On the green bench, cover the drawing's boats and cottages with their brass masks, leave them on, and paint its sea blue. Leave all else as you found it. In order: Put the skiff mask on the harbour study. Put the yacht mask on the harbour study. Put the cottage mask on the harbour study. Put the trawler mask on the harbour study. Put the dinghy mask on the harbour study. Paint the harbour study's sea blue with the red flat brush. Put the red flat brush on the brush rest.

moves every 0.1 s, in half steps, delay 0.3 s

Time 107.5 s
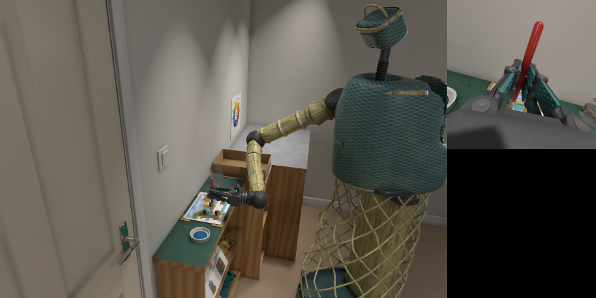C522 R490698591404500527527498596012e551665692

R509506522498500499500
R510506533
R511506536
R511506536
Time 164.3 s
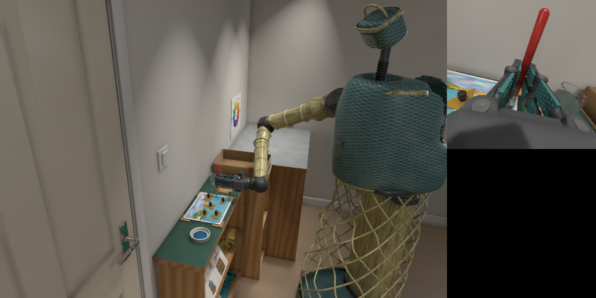C522 R496702635404504526526503596012e571654729

R495456489513492496500
R495446489513490496500e501470518
R493460490517488493500
R489480491524484491500
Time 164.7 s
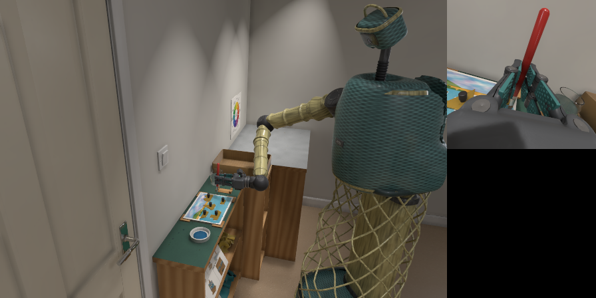C522 R496697633403504523523495597012e570650731

R486494487528482490500
R488502487530482487500
R490506486530480487500
R490508486530480487500
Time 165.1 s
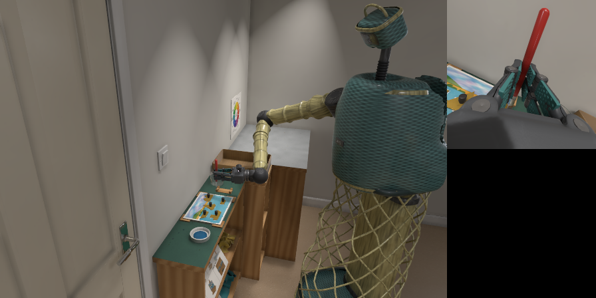C522 R493692631401507513512477597012e569644734

R490510486527480486500
R490510488527480486500
R493512490528480483500
R493512490528480483500
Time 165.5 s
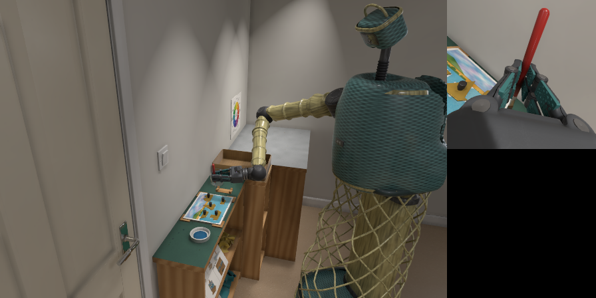C522 R491693628401513503497458591012e569639736

R495514489526480484500
R495516491526480484500
R496516493528480483500
R496516493528478483500
